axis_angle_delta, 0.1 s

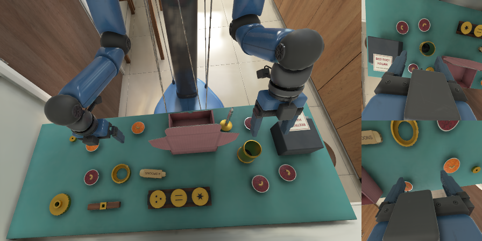R 485 -296 98, 0 0 -100, 0 -100 0, 94. L 527 225 190, 37 0 -93, 0 -100 0, 75. Base. Camera 697 3 658, -43 -5 -90, 5 100 -8

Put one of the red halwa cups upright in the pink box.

right position: 1.7 -1.3 -0.1; rotation: 0.00 -1.00 0.00 3.0; gripper: 7.5
left position: -1.4 0.4 -1.5; rotation: 0.00 0.17 0.99 1.5
base: 0.0 0.0 0.0
